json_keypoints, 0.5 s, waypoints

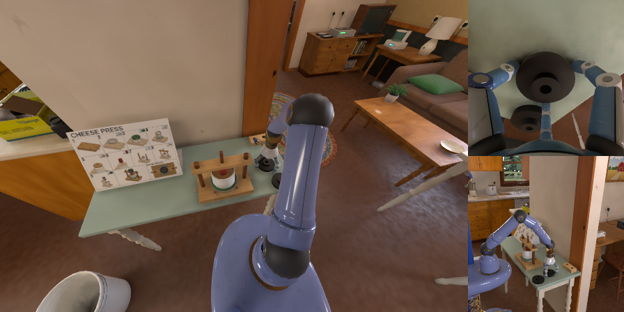R 506 -124 15, 1 -1 -100, 14 -99 1, 94, tips 0 -55 147, 47 27 147, -48 28 147. Base. Camera 16 139 716, 63 -10 -77, -16 -99 0
{"arm": {"points": [505.0, -123.2, 135.3, 497.7, -67.7, 14.8, 514.1, -180.3, 15.7], "thumb": [0.0, -55.4, 146.9], "index": [47.0, 26.7, 147.1], "middle": [-47.7, 28.0, 146.8]}, "base": [0.0, 0.0, 0.000]}

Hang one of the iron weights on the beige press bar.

{"arm": {"points": [504.9, -124.2, 136.9, 499.3, -77.6, 16.9, 512.9, -170.3, 16.9], "thumb": [0.0, -25.1, 141.0], "index": [9.1, 5.5, 135.5], "middle": [-9.1, 5.1, 135.3]}, "base": [0.2, -0.3, 0.000]}
